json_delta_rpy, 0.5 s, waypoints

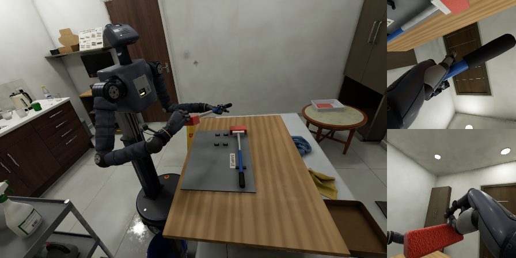R 471 -162 1200, 23 94 -27, 44 15 89, 0, tips 11 46 118, 23 46 124, 7 46 63, -10 43 55, -22 42 50. L 578 227 1092, 77 25 58, -63 31 71, 0, tips 65 -97 78, 22 -38 60, 5 -39 53, -12 -38 49, -29 -42 61. Base. Camera 839 -859 1583, -38 77 -51, 92 36 -14

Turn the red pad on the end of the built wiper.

{"right": {"position": {"x": -17.6, "y": -18.5, "z": -84.9}, "rotation": {"roll": 0.1, "pitch": 0.0, "yaw": -0.2}, "thumb": {"thumb_x": 2.3, "thumb_y": 16.5, "thumb_z": -8.1}, "index": {"index_x": 0.3, "index_y": -14.5, "index_z": -8.8}, "middle": {"middle_x": -0.1, "middle_y": 2.2, "middle_z": -2.4}, "ring": {"ring_x": -0.2, "ring_y": 0.7, "ring_z": -1.0}, "little": {"little_x": 0.4, "little_y": 0.3, "little_z": -1.1}}, "left": {"position": {"x": -0.8, "y": 0.1, "z": 1.0}, "rotation": {"roll": -0.8, "pitch": 0.1, "yaw": -0.5}, "thumb": {"thumb_x": -0.2, "thumb_y": 0.9, "thumb_z": 1.5}, "index": {"index_x": 0.0, "index_y": -2.5, "index_z": -2.0}, "middle": {"middle_x": -0.3, "middle_y": -4.2, "middle_z": 0.0}, "ring": {"ring_x": -0.5, "ring_y": -2.2, "ring_z": -3.1}, "little": {"little_x": -0.2, "little_y": -1.3, "little_z": -1.8}}, "base": {"forward": 0.2, "left": 0.0, "turn_left": 0.0}}
